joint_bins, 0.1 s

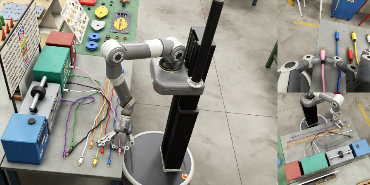R joints -25 71 3 130 -16 -65 74, 347 312 9, 17 64 -75, 98 -10 14, 7, tips 0 -19 158, 30 121 160, 0 12 160, -30 127 155. Torso joints 922. Base. Camera 465 1417 1490, -13 -73 -67, -99 8 9

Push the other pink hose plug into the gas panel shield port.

128 128 128 128 128 128 128 0 128 128 128 128 128 128 128 128 128 128 128 128 128 128 128 128
